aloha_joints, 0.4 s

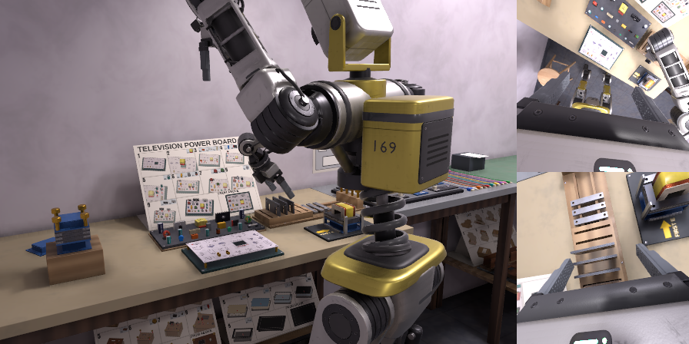R joints 88 24 -115 68 -97 97 -27, 498 -277 110, -19 -55 -81, -95 32 1, 110. L joints 142 1 -120 60 -34 98 -132, 441 10 492, 0 0 -100, 0 -100 0, 110. Torso joints 462. Base. Camera -435 782 489, 68 -70 -22, -72 -70 -2
[2.471, 0.024, -2.094, 1.039, -0.587, 1.715, -2.306, 1.00, 1.538, 0.413, -2.014, 1.179, -1.701, 1.693, -0.465, 1.00, 0.462, 0.000, 0.000, 0.000]

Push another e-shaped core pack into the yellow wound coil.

[2.471, 0.024, -2.094, 1.039, -0.586, 1.715, -2.306, 1.00, 1.462, 0.182, -2.047, 0.813, -1.721, 1.745, -0.597, 1.00, 0.462, 0.000, 0.000, 0.000]
